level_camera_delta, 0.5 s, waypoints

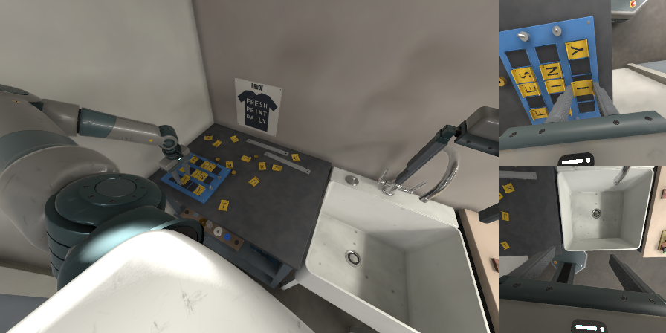R 392 293 183, 0 100 0, 78 0 -63, 128. L -324 648 501, -6 100 3, -48 0 -88, 48. Base. Head 39 48. Camera 709, 0 75 67, 100 0 0

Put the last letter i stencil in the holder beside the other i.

R500500500 L502530498501500500496 B500500500
